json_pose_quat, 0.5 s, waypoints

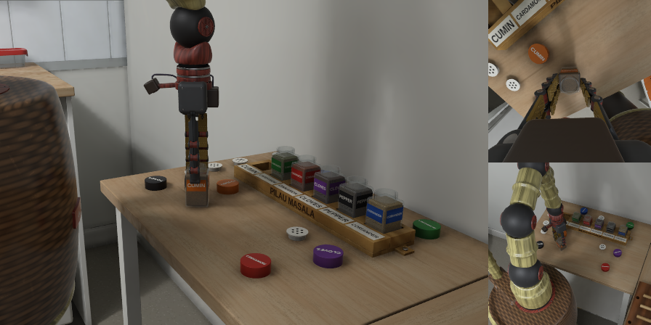R 396 250 75, 1 0 -100, -15 -99 0, 45. Base. Camera 325 -761 416, 16 94 -31, 99 -16 1
{"arm": {"position": [0.396, 0.250, 0.075], "rotation": [0.001, -0.997, 0.075, -0.003], "gripper": 0.045}, "base": [0.000, 0.000, 0.000]}

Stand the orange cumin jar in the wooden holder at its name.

{"arm": {"position": [0.431, 0.275, 0.115], "rotation": [0.000, -1.000, 0.023, -0.003], "gripper": 0.040}}
